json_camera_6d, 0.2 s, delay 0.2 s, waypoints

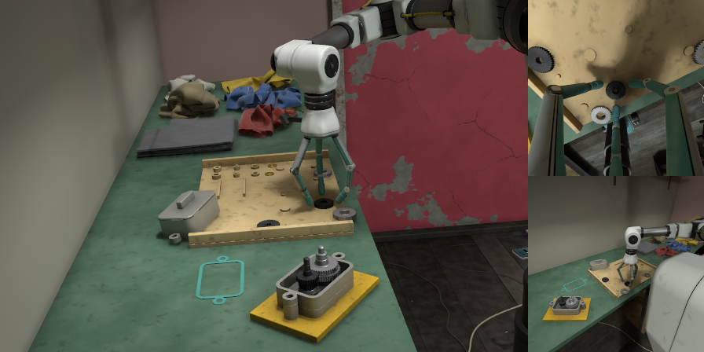R 129 45 1426, 8 93 37, 85 -25 45, 56, tips 0 -35 199, 30 17 199, -30 18 199. Base. Camera 608, -8 -93 -37
{"arm": {"position": [0.129, 0.045, 1.426], "rotation": [-0.513, -0.279, 0.812, 0.855, -0.251, 0.455], "gripper": 0.056, "thumb": [0.000, -0.035, 0.199], "index": [0.030, 0.017, 0.199], "middle": [-0.030, 0.018, 0.199]}, "base": [0.000, 0.000, 0.000]}

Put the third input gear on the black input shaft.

{"arm": {"position": [0.130, 0.055, 1.430], "rotation": [-0.514, -0.279, 0.812, 0.855, -0.250, 0.455], "gripper": 0.056, "thumb": [0.000, -0.034, 0.199], "index": [0.029, 0.017, 0.200], "middle": [-0.030, 0.018, 0.200]}, "base": [0.000, 0.001, 0.000]}
